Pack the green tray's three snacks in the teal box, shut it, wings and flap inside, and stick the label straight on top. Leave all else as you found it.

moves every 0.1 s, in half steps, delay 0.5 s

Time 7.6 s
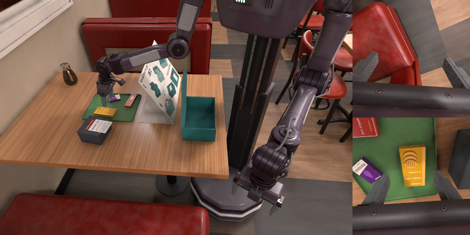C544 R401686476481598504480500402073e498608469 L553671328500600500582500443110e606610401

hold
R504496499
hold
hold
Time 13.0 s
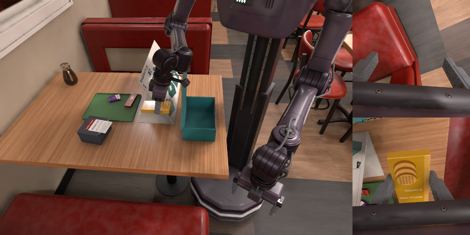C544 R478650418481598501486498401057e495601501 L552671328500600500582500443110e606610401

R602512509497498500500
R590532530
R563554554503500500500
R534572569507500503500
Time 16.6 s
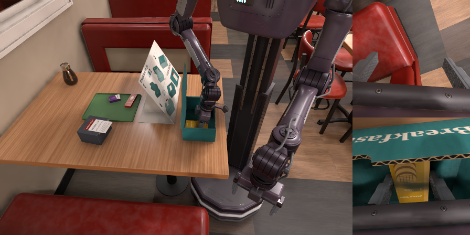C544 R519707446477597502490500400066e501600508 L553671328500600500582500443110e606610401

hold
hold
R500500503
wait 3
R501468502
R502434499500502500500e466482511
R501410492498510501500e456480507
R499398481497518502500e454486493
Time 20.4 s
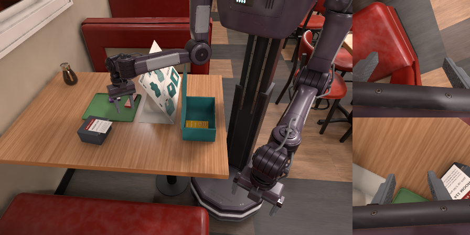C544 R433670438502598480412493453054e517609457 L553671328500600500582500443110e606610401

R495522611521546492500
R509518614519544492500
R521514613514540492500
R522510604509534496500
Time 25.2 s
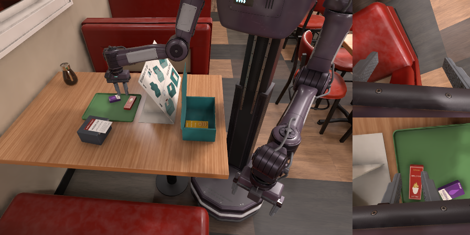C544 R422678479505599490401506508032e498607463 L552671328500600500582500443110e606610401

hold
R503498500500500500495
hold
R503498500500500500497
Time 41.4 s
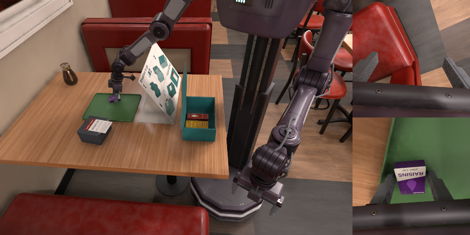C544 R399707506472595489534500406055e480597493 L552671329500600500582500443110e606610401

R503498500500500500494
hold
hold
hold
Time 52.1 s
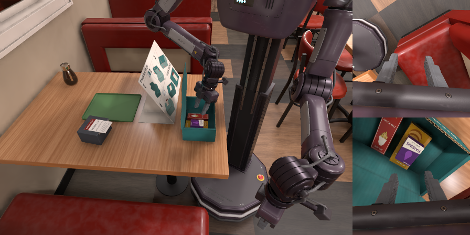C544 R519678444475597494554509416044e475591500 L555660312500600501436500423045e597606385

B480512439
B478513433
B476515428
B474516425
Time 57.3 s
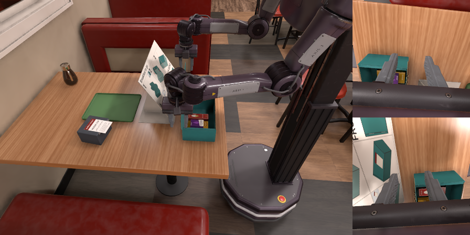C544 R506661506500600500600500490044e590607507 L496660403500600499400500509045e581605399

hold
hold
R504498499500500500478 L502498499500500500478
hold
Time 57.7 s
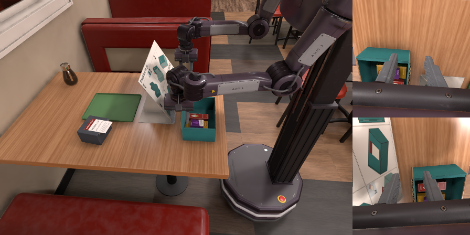C544 R505663497500600500600500490024e589607508 L497663412500600501401500510033e582606401

hold
hold
hold
hold
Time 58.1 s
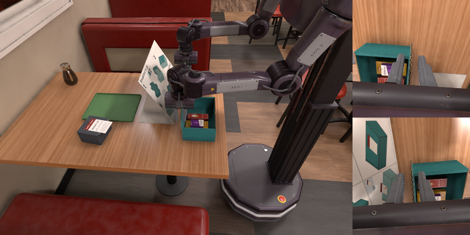C544 R505663495500600500600500490022e589607508 L497663414500600501401500510023e583606401

hold
L503498500
L504496499
hold
R504498499
hold
R503498500
R504498499498502501500 L506498501501496502500
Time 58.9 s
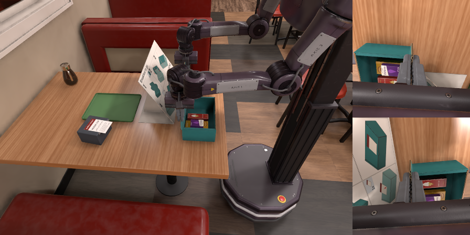C544 R505663495500600500600500490002e589607508 L497663414500600500401500510002e582606401

R518498497500520507500 L517498500502478506500
R531500495499538513500 L532500500502462513500
R539502492499546516500 L541500503504454517500
R540502491496548515500 L542502504506452515500
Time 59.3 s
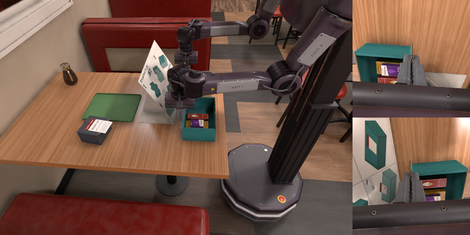C544 R506663495500600500599500490002e589607508 L498663414500600500401500510002e583606401

R534504489495548513500 L536504506506452513500
R527506486494548512500 L530506508509450509500
R526508484491550509500 L527508510507450507500
R524508483491550509500 L526506513509452506500
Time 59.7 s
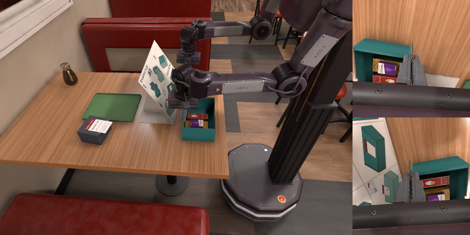C544 R508663494495600501597505476002e595609509 L500663414495600501400495495002e590608400

R523506481491548509500 L528506515509450506500
R522506479490548507500 L526504516509452506500
R519504479489548505500 L523504518510452503500
R515504477491548504500 L517504520510452500500
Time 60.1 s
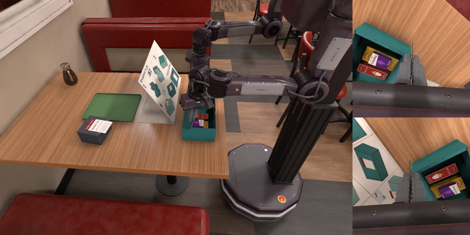C544 R517664491484599502577514438002e609610519 L509665415483599502412486454002e606611394

R510504476490548503500 L515504521512450499500
R510504476488548504500 L513502522512450499500
R507502475488548504500 L512502524511452502500
R506502474488548504500 L509500523511452502500
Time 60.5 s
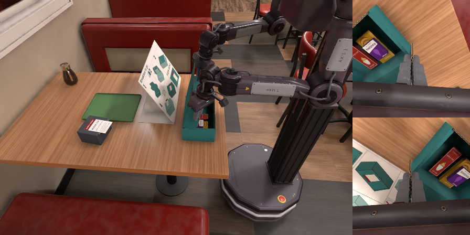C544 R521666488479598502552513416002e613610524 L514666418478598502432487428002e612611391

R503500476488548504500 L507500524513452501500
R503502476489544505500 L506502523511456502500
R508510484494526516500 L514510512508472514500
R519518492499508530500 L521520502505492528500
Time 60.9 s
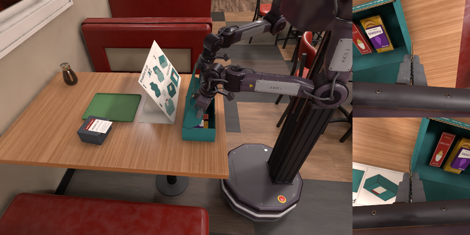C544 R523667483478597502517506402002e615610525 L517667422477597502464493407002e615610390

R527524496503496535500 L526524499503504535500
R526526499504494534500e449466577 L527526496501506533500
R522530499506494533500e443472550 L522530497499506533500
R518534502506494533500 L518532497499506533500
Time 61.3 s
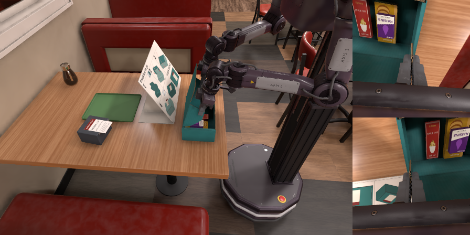C544 R523667478476597503481498402002e613610525 L518667427475597502500502400002e615610390

R517534500507496534500 L515532497501504533500
R516532498507498534500 L515530497501502533500
R516532498504500534500 L513530498503502532500
R513532498503500532500 L512530499504500529522
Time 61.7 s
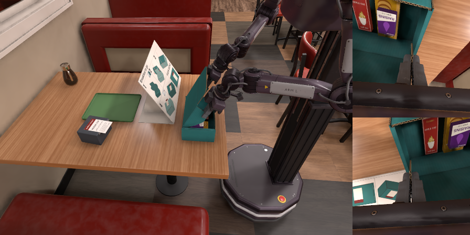C544 R528673477450587505480494402002e604602545 L523673427450586504501505400002e626606377

R509520499502500520500 L507518500501500519500
hold
L501500502502500499500
hold
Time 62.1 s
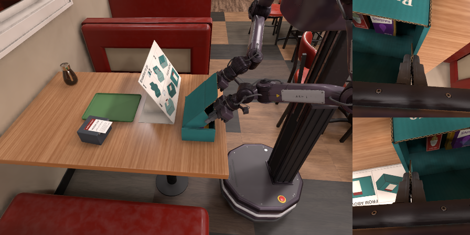C544 R531679477432573507484494401002e600603543 L526679426431572506497505400002e629604374

R503500498
L507494500
L528478498
L548462495498502501500
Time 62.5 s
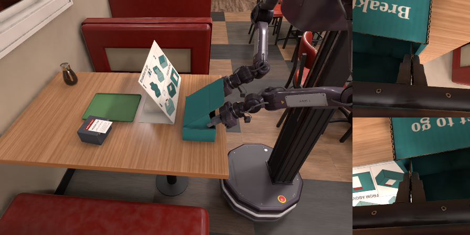C544 R532683477421561508485493401002e601605537 L527684426421561507496506400002e630604376

L556456500489516508500
L551456503479532515503
L541462506472542520500
L531468510470548524505
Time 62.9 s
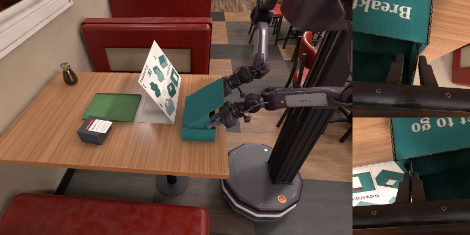C544 R532683477421561508485493401002e602606537 L528683426421561507496507400024e632603374

L528470515468552525500
L525470519467552523500
L523468525467550523500
L521466529467550526500
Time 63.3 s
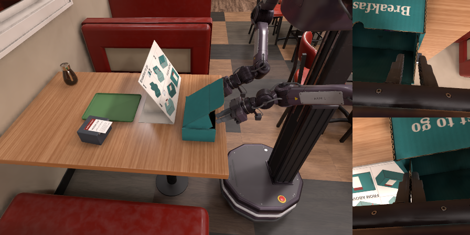C544 R532683477421561508485493401002e602606537 L538674426419558512484498401024e637598367

L518462539468552525500
L515462546467552523500
L512462548467550523500
L511462551468550525500
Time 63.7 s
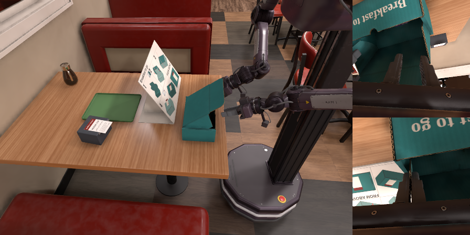C544 R532683477421561508485493401002e602606537 L545667430419548533448466421029e632590352

L511460551468552525500
L509466550469550522497
L492488547477536516500
L472510544485522510493
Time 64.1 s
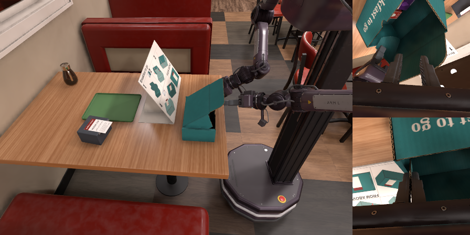C544 R532683477421561508485493401002e602606537 L548659438427545552433440457029e625586345

L464522533493512505500
L467524519498504501471
L480516507
hold
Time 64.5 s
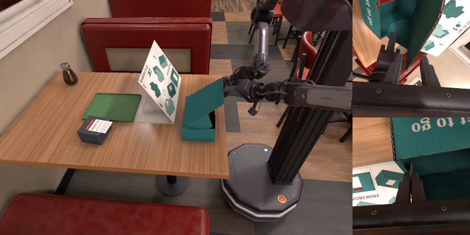C544 R532683477422561508485493401002e602606537 L550652449441547566436423498029e616585342

L503500500
hold
hold
hold
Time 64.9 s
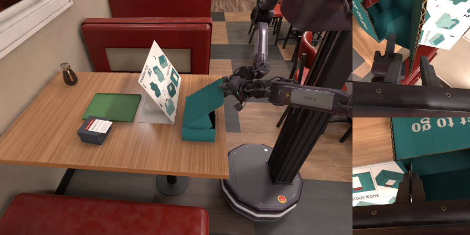C544 R532683477421561508485494401002e602606536 L543656455444548568439421506029e612590347

hold
hold
hold
hold
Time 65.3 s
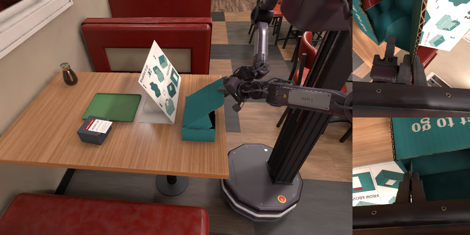C544 R532683477421561508485493401002e602606537 L542657455444548568439421506002e612591347

L502500503
hold
hold
R503500500500500500522
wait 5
R513488501
R537468501e504494517
R547466521501496492500
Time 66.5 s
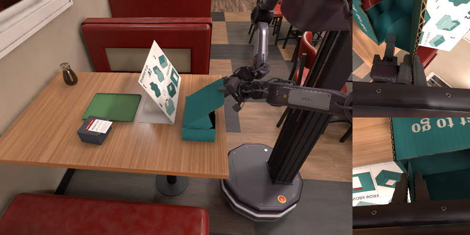C544 R532683477421561508485494401018e602606536 L542657455444548567439421506002e612591347

R533478560504494478500
R507488579505494469507
R481492567503494466500 L501500502
R464492550501494467518
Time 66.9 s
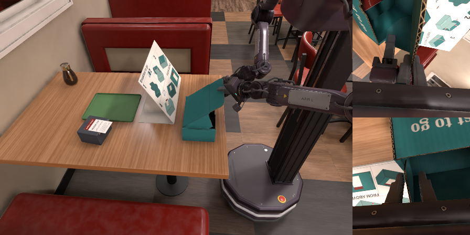C544 R534682477422561508485493401024e602606537 L542657455444548567439421506002e612591347

R449488529499496471500e521480529
R438486509498498472500e530512491
R432484501498500472514
R427484500498500470500
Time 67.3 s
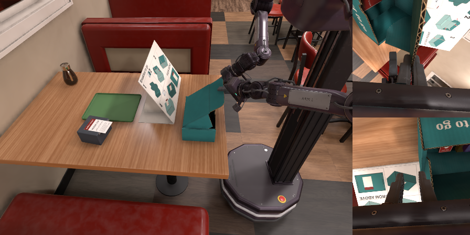C544 R539677488433574507488498401024e603598551 L542657455444548567439421506002e612591347

R424488500497500468518
R425496484496500466500
R429506462497500465523
R441518437497498468500
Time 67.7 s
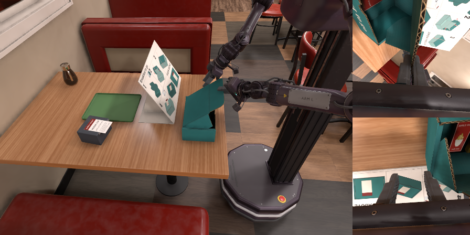C544 R527675493451587505490500400049e606594558 L542657455444548567439421506002e612591347

R452526421496498471522
R461534420499500474500
R467540425498500477505
R484552446497500485500
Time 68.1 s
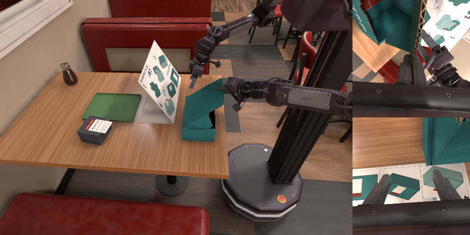C544 R508674490476597502490500401086e598607530 L542657455444548567439421506002e612591347

R502560469498500494500 L503500500501500502500
R516544491 L504506502503500518500
R520516501 L506510501503500539500
R515502504 L507512503506500550500
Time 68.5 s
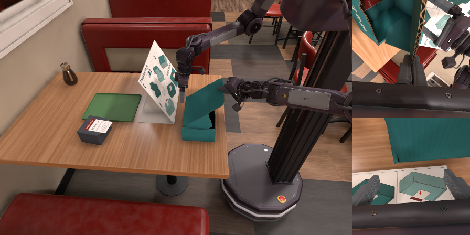C544 R499681475495600501491500400110e581604513 L542657455444548567439421506002e612591347

L502510503506500554500
L497512502506498554500
L492512503506498554500
L490514503505498555500
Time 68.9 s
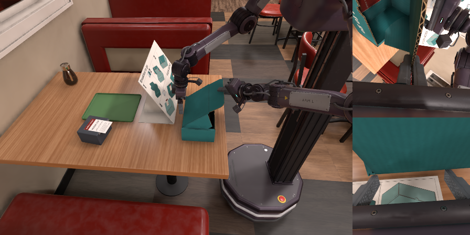C544 R499691468501600500491500400110e571598505 L542658455440542568447415505002e613591348

L487514502505498555500
L484512502505498553500
L482512503504498551500
L481512504503498549500
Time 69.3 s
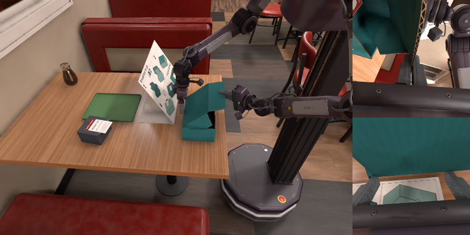C544 R500691468499600500490500401110e573599505 L543661455429513569483401501002e617597356

L481514504503498547540
L488510504503498532500
L498506504
L498508501499498498500
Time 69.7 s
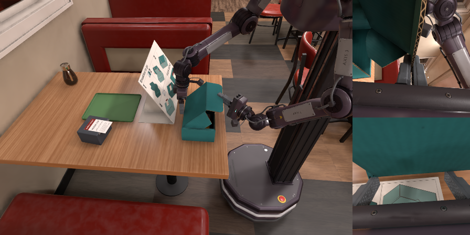C544 R500691468499600500490500401110e573599505 L541664455430482569523403497002e616606372

L496514501499498488500
L491522501498500480500
L491526501497500475500
L493522500496500466500
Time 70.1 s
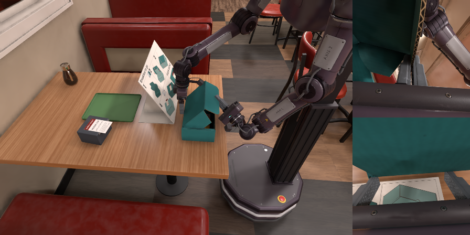C544 R500691468500600500490500400110e573600505 L538667456439460568550414495007e607611397

L499518498494500453500
L508516497494500446500e530480393
L510514497495498445500
L509510499494498443500
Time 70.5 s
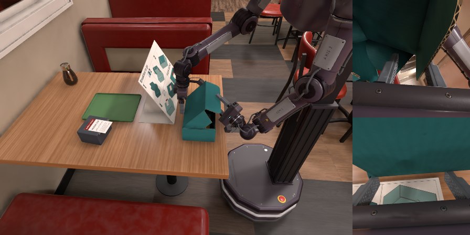C544 R500691468500600500490500400110e573600505 L537671456434469569539408496043e608611395

L509510499494500443500
L506508498495500445500
L504508499494500443500
L503504500494500443500
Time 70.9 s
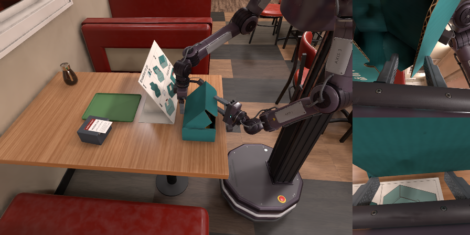C544 R500691468500600499490499400110e573600505 L537674456428494569507400499043e612609380

L503502500494500446500
L503508500494500460500
L502520499497500482500
L502528499
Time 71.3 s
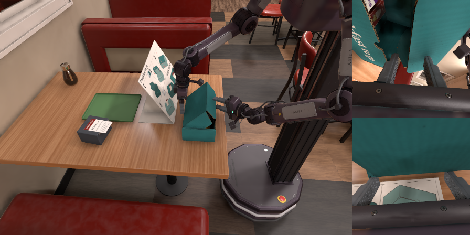C544 R500691468500600499490499400110e573599505 L539676456432526569466406503043e614603364

L503528500
L503526500
L503524500
L504524499
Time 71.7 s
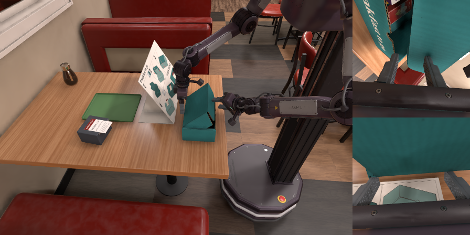C544 R500691468500600500490500400110e573599505 L541678455446550568437423506042e611598357

L504520499
L507520500
L507520500
L506514501
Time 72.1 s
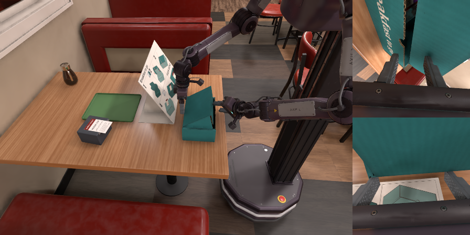C544 R500691468500600499490499400110e573599505 L542683455446550568437423506042e611600359

hold
L498502501
hold
hold
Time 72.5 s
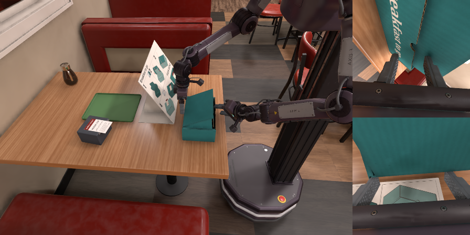C544 R500691468500600500490500400110e573600505 L544688455446550568437423506042e612601362

R503492500500500500496 L500498500
R502456496501500502500 L519490492
R504420492501500504469 L535482477
R531422478501500509500 L531468451499496506500
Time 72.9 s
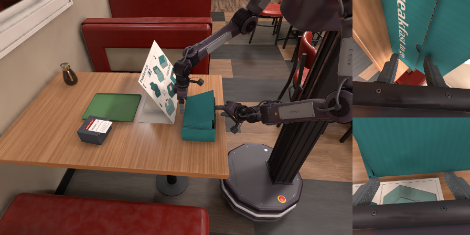C544 R500691468500600500490500400110e573599505 L544689455446550568437423506042e612602362

R564442462502500516463 L511456426498492514500
R581458452502500516500 L486452417497492517500
R586470452502500513490 L463454416497492517500
R585488454 L447458418497490517500
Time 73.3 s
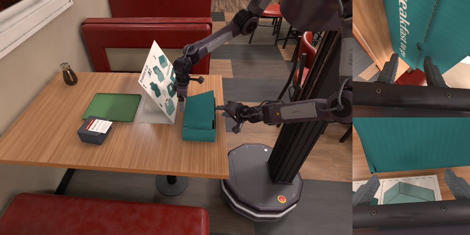C544 R500682467498600500490500400099e577602507 L548687453446550567436423506042e615599359

R583508461500500503500 L442460421497490517495
R561528476 L438462426497490517500
R537544491 L435466426495490518492
R522552499e487496509 L431470426495490518500
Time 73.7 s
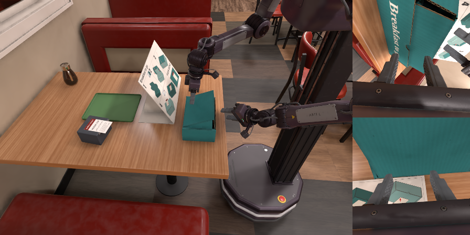C544 R516672457487599501490500400060e592608512 L546678435437546563445417505042e618591348

R516554501 L429472430497492517497
R510546503 L425472433497492517500
R507534503 L421476433496490515497
R504518502 L421478436496490515500
